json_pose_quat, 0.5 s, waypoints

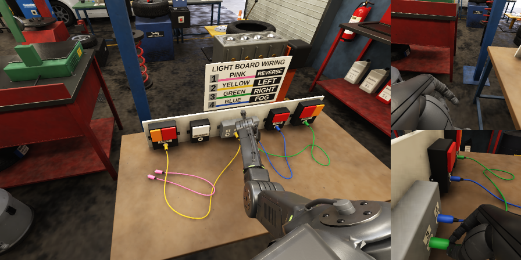R 547 -539 52, 58 -6 -81, -44 -86 -24, 0, tips 10 32 104, 14 48 106, 5 37 55, -9 36 48, -18 35 44. L 420 341 171, -10 -64 -76, -96 -14 23, 26, tips 12 -12 104, 13 -66 106, 5 -36 62, -8 -34 55, -18 -33 50. Base. Head -27 45. Camera 123 -37 694, 63 -32 -70, -46 -89 0
{"right": {"position": [0.547, -0.539, 0.052], "rotation": [0.049, -0.917, 0.256, -0.301], "gripper": 0.000, "thumb": [0.010, 0.032, 0.104], "index": [0.014, 0.048, 0.106], "middle": [0.005, 0.037, 0.055], "ring": [-0.009, 0.036, 0.048], "little": [-0.018, 0.035, 0.044]}, "left": {"position": [0.420, 0.341, 0.171], "rotation": [0.298, 0.733, -0.586, 0.172], "gripper": 0.026, "thumb": [0.012, -0.012, 0.104], "index": [0.013, -0.066, 0.106], "middle": [0.005, -0.036, 0.062], "ring": [-0.008, -0.034, 0.055], "little": [-0.018, -0.033, 0.050]}, "base": [0.000, 0.000, 0.000], "head": [-0.472, 0.779]}

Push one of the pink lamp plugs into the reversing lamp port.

{"right": {"position": [0.537, -0.537, 0.066], "rotation": [0.051, -0.918, 0.249, -0.304], "gripper": 0.026, "thumb": [0.013, 0.013, 0.105], "index": [0.012, 0.066, 0.105], "middle": [0.005, 0.037, 0.062], "ring": [-0.009, 0.034, 0.055], "little": [-0.017, 0.033, 0.049]}, "left": {"position": [0.421, 0.341, 0.171], "thumb": [0.013, -0.012, 0.104], "index": [0.013, -0.067, 0.105], "middle": [0.005, -0.037, 0.062], "ring": [-0.009, -0.034, 0.055], "little": [-0.017, -0.033, 0.050]}}
